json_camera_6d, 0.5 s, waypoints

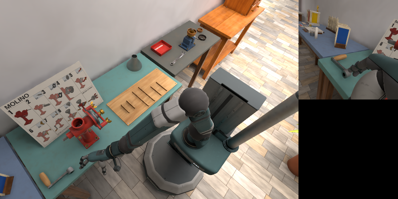R -273 340 798, -32 83 46, -94 -32 -7, 96, tips 15 -12 123, 21 105 125, 4 106 125. Base. Camera 944, 9 -55 -83
{"arm": {"position": [-0.273, 0.340, 0.798], "rotation": [-0.088, 0.455, -0.886, -0.943, -0.324, -0.073], "gripper": 0.096, "thumb": [0.015, -0.012, 0.123], "index": [0.021, 0.105, 0.125], "middle": [0.004, 0.106, 0.125]}, "base": [0.000, 0.000, 0.000]}

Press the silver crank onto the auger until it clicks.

{"arm": {"position": [-0.272, 0.340, 0.798], "rotation": [-0.087, 0.454, -0.887, -0.943, -0.325, -0.073], "gripper": 0.096, "thumb": [0.015, -0.012, 0.123], "index": [0.021, 0.106, 0.124], "middle": [0.004, 0.106, 0.125]}, "base": [0.089, 0.000, 0.000]}
